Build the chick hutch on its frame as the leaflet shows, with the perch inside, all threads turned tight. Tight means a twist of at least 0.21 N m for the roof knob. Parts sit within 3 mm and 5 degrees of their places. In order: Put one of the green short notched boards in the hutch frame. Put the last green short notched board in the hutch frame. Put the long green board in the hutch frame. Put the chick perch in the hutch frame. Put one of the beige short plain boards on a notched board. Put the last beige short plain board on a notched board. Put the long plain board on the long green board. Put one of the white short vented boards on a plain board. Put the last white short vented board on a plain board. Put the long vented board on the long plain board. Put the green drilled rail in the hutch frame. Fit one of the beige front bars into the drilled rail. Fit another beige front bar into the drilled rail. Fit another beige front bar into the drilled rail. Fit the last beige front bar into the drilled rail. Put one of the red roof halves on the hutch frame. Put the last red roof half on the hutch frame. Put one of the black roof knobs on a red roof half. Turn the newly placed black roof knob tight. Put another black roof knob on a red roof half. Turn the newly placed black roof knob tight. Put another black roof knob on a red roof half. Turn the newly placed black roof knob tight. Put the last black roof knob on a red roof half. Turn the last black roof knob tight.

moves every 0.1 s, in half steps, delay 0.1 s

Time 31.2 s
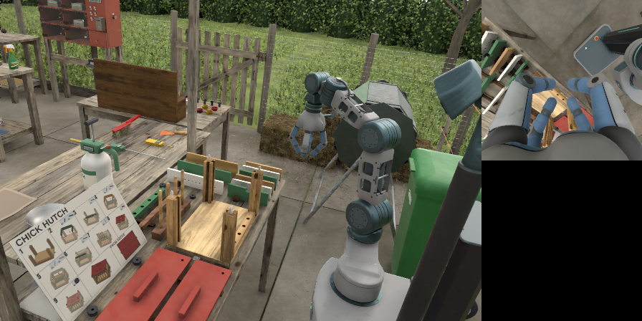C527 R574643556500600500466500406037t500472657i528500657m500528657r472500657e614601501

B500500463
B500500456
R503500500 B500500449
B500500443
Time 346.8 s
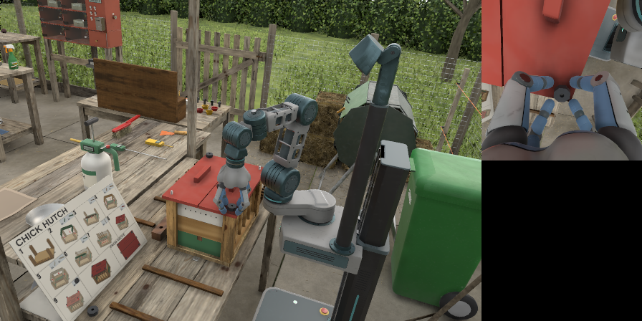C527 R507675504500600500566500424047t500467657i533500657m500533658r466500658e561602551

hold
R500502500
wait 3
Rt500511501i489500501m500488500r513500500
hold
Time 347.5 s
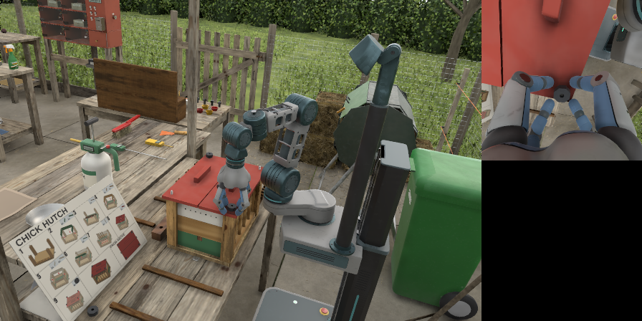C527 R507676504500600500565500424047t500467657i533500657m500533658r466500658e561602551

Rt500512500i488500500m500500499r512500499
Rt500503497i495500496m500491495r508500495
Rt500503496i495500495m500489494r509500494
Ri494500495m500490496r511500494
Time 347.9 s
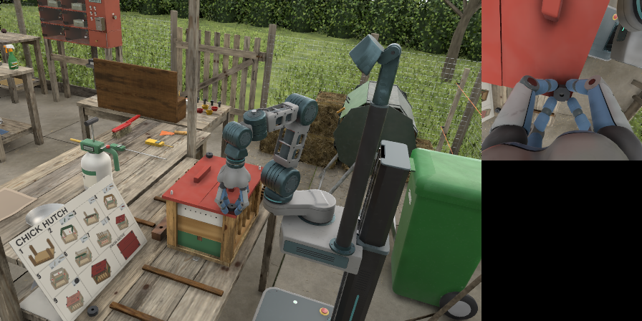C527 R507676503500600500566500425032t500476658i524500658m500528657r473500659e561602551

R500498504500506500500t500504498m500493498r512500495
R500498504500512500500t500505498i492500497m500494498r513500495
R500498504500518500500t500506497i491500496m500493497r514500494
R500498504500520500500t500507497i490500495m500492496r516500493
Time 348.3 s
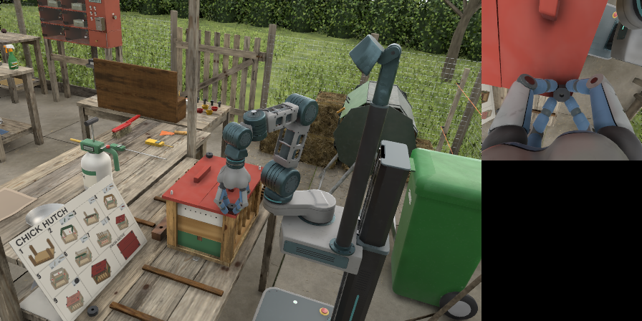C527 R507676503500600500563500422026t500476656i524500656m500521655r473500658e561602551

R501500502500496500500i489500495m500491496r518500492
Rt500509496i488500494m500491495
Ri486500494m500489495r520500491
Rt500510495i485500493m500488494r520500490
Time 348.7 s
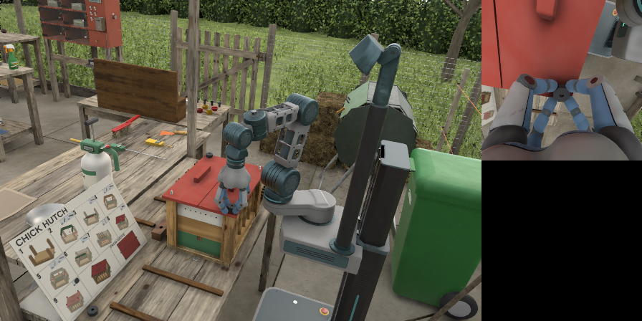C527 R507676503500600499563499422025t500476656i523500655m500520654r473500658e561602551

Rm500487494r521500490
R499498503502504499500t500511495i483500492m500486493r523500489
R499498503502510499500
R499498503500518500500t500513494i481500490m500484491r525500487
R499498503500522500500
